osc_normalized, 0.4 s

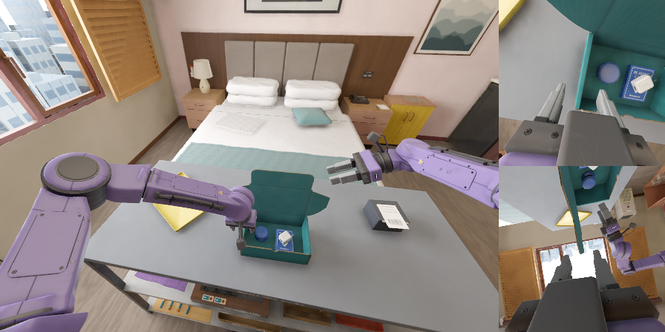R 624 -167 1139, -4 88 -47, -100 -4 0, 40. L 509 106 941, 26 1 -97, 4 -100 0, 57. Base. Camera 135 15 1551, 76 14 -64, 18 -98 0

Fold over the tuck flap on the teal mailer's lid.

[0.015, 0.052, -0.029, -0.001, 0.003, 0.005, 0.16, -0.001, -0.001, -0.002, -0.001, 0.000, -0.004, -0.12, 0.000, 0.000, 0.000]
